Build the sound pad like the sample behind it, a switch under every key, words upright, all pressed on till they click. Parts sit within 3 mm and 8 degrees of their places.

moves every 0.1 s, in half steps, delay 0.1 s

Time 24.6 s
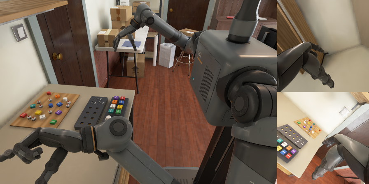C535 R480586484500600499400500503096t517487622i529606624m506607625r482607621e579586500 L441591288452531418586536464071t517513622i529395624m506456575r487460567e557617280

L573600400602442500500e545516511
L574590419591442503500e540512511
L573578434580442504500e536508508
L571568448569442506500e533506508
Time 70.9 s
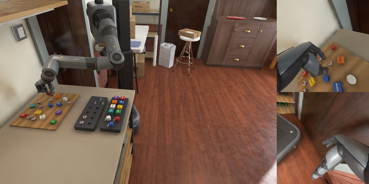C535 R400725671524597509410526464096t517487622i529606623m506607625r482607621e458599663 L360649456501600500593499464014t517475624i525432625m506456575r487460567e464603475

L491522506
L499512502
hold
hold
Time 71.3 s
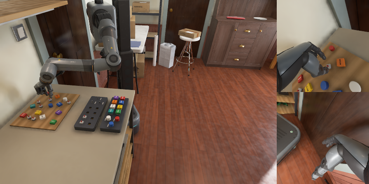C535 R400725671524597509410526464096t517487622i529606623m506607625r482607621e458599663 L358653457501600500593500462014t517475624i525432625m506456575r487460567e462604475

L500512498
L499522496
L499528496
L500526498
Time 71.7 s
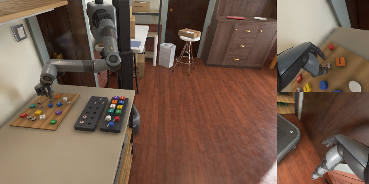C535 R400725671524597509410526464096t517487622i529606623m506607625r482607621e457599663 L358656457501600500593500462014t517475624i525432625m506456575r487460567e461605476

L500520500
L500514500
hold
hold
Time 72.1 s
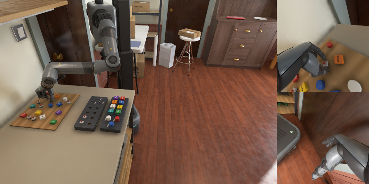C535 R400725671524597509410526464096t517487622i529606623m506607625r482607621e457599663 L358660456500600500593500462014t517475624i525432625m506456575r487460567e461606477

hold
Lt500494500i499506500
Li499511500
Li499508500
Lt500495500i499506500
